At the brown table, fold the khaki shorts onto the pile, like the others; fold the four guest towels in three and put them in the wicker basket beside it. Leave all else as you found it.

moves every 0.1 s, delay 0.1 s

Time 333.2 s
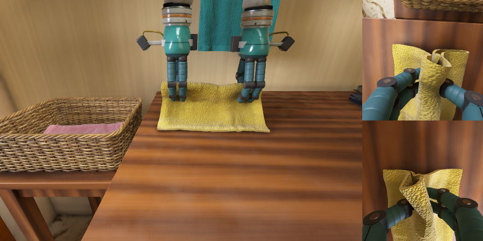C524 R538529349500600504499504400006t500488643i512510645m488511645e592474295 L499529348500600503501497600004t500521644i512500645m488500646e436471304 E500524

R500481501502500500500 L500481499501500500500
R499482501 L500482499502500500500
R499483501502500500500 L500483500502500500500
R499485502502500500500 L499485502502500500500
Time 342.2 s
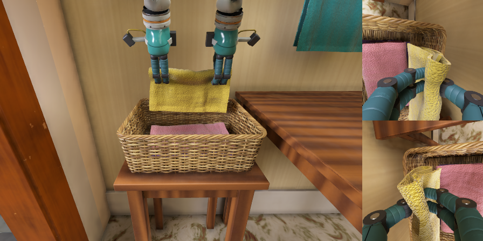C524 R527524376500590543500543410005t500487644i512509645m488509645e581474299 L487525374500591542500458591003t500521644i512500644m488501646e429469304 E500524

R500514509502500500500 L499514509503500500500
R500514508502500500500 L499514508
R501514507502500500500 L500514507502500500500
R501513505502500500500 L501513505
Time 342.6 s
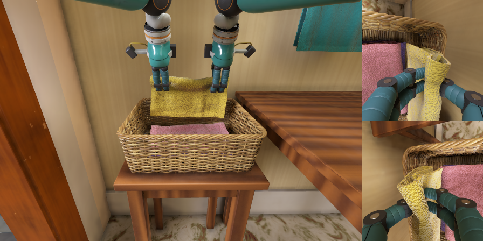C524 R526530380500589545500545411005t500487644i512509645m488509645e579477299 L487530378500589545500455589003t500521644i512500644m488501646e431473304 E500524

R500512502i500485493 L500512502
R500510499 L500510499
R500510496 L500510496
R500509493 L500509492
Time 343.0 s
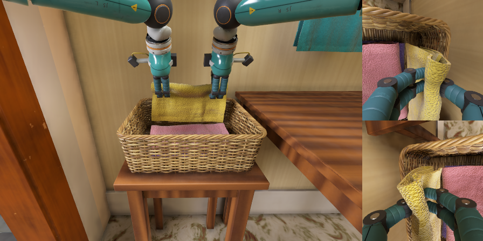C524 R527536381500588547500547412005t500487644i512509645m488509645e578480299 L487536379500589546500454589003t500521644i512500644m488501646e432476303 E500524

R500508490499500500500 L499509490
R500508488 L500509489499500500500
R500509488499500500500 L500509489
R501510489499500500500 L500508488499500500500
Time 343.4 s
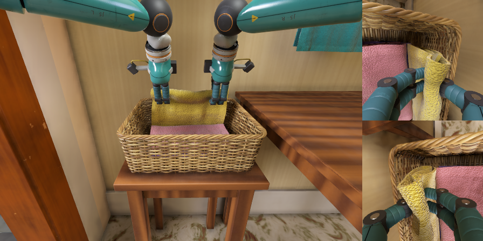C524 R526539378500589546500546411005t500487644i512509645m488509645e580482298 L487540376500589546500454589003t500521644i512500644m488501646e429478303 E500524

R501509489499500500500 L500509488499500500500
R500510487498500500500 L500510487498500500500
R500511486 L500510487
R500510486498500500500 L500510486498500500500
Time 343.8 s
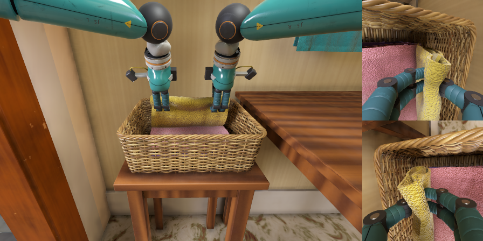C524 R527543372500590544500544410005t500487644i512509645m488509645e583484297 L487544370500590544500456590003t500521644i512500644m488501646e427479302 E500524

R500510486 L500510486
R500510486498500500500 L500510486498500500500
R500509486498500500500 L500509486498500500500
R500507487498500500500 L500507487498500500500
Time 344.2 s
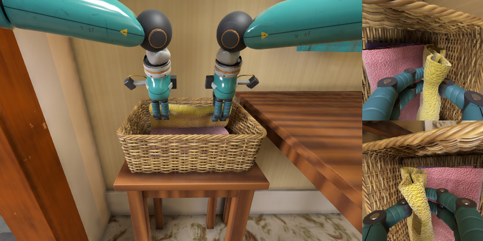C524 R527548366500591542500542409005t500487644i512509645m488509645e586486296 L487549364500591542500458591003t500521644i512500644m488501646e425482301 E500524

R500507488498500500500 L500507488498500500500
R500506489498500500500 L500506488498500499500
R500506490498500500500 L500505489498500500500
R500505490497500500500m500484493 L500504490497500500500
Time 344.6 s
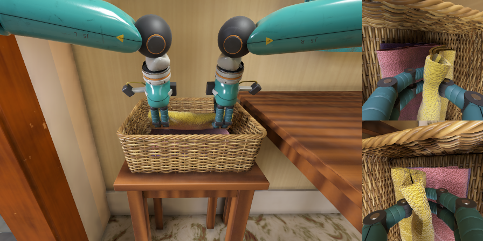C524 R526551361500592540500540408005t500487644i512509645m488510645e587488294 L487552359500592540500460592003t500521644i512500645m488501646e423483301 E500524

R501504490497500500500 L500505490497500500500
R500504490497500500500 L499504490498500500500t500477490
R500504491 L500503491498500500500
R500503493498500500500i500484493 L500502493498500500500
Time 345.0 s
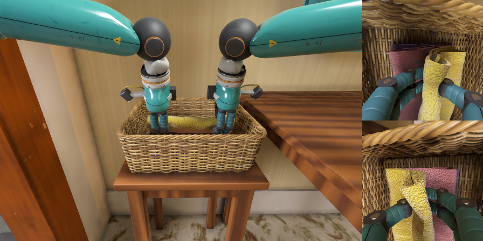C524 R527553356500593536500536407005t500488644i512509645m488510645e589488294 L487554354500593536500464593003t500521644i512500645m488501646e422484300 E500524

R500502495 L500502495
R499501497499500500500 L500501498499500500500
R500500499 L500501499
hold
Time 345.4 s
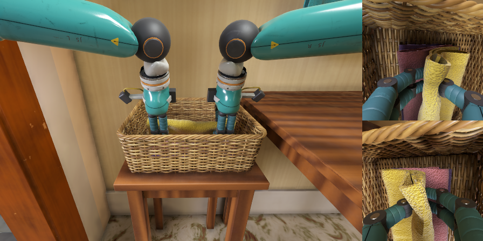C524 R526554354500594534500534406005t500487644i512509645m488510645e589489293 L487555352500594534500466594003t500521644i512500645m488501646e421484300 E500524

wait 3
Rt500516492i500489495m500488495 Lt500481492i500510494m500512492
Rt500500498i500504499m500504499 L500499501t500495498i500491500m500492499
R500500499t500482501i500520501m500520501 Lt500510501i500472502m500471501
R500499499t500478502i500524501m500524501 Lt500515501i500468502m500466501
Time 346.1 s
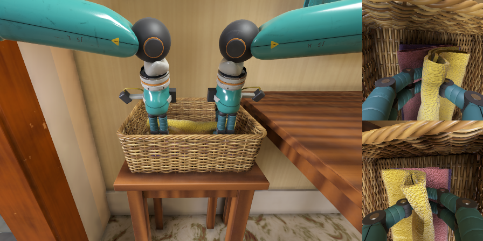C524 R526554354500594534500534406006t500487644i512510645m488510645e589489293 L487555352500594534500466594005t500520644i512498645m488499645e421484300 E500524

R500499499t500477502i500523501m500522501 L500499500t500518501i500471501m500469500
R500499499t500489501i500512501m500511501 Lt500509501i500485500m500485500
Ri500504500m500504500 L500498501i500495500m500495500
R500499499t500501500 Lt500499500
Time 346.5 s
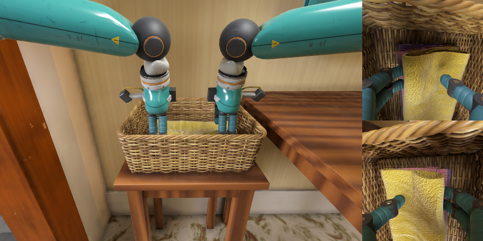C524 R526554353500594534500534406054t500464645i512535647m488535647e589489293 L487554352500594534500466594055t500537645i512465647m488465646e421484300 E500524

R500499498499500500500t500501500 L500498501499500500500t500499500
hold
R500499499 L500498501
R500498499
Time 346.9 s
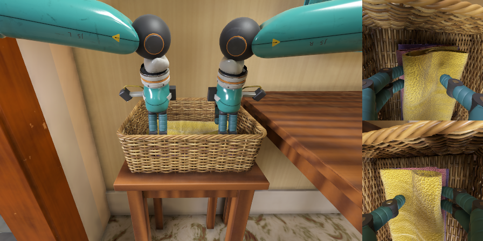C524 R526553353500594533500533406053t500464645i512534646m488535646e590489293 L487554352500594533500467594054t500536646i512465647m488465647e422484300 E500524

R500498500499500500500 L500498500
R500497500 L500497500499500500500
R500496499 L500495500
R500493499499500500500 L500493500499500500500
